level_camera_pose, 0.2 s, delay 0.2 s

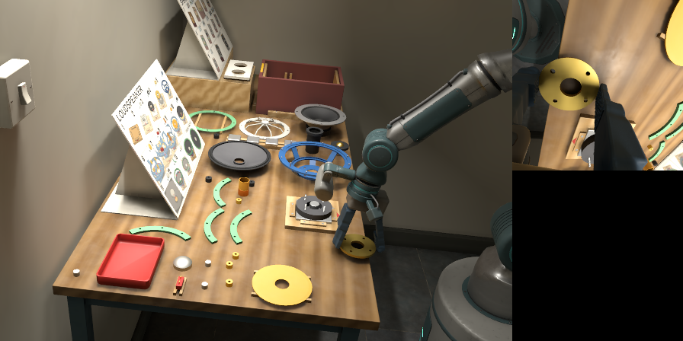R 254 734 1010, -19 98 0, -98 -19 2, 83. Base. Camera 762, 4 49 87, 100 -8 0
R564684502481598500402481502083 B500500500

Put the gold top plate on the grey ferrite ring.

R563680503481598500402481502073
